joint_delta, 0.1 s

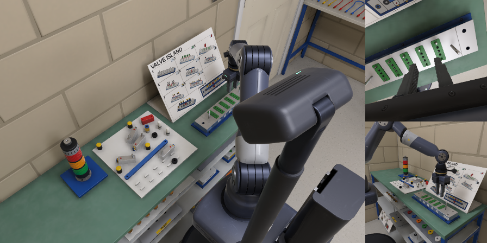R joints 46 51 63 0 65 -42, 445 -406 916, 0 -1 -100, -8 -100 1, 32. Torso joints 498. Base. Camera -132 506 1904, 46 -46 -76, -71 -71 0

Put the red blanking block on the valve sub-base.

R443450584499467672500 B500500500
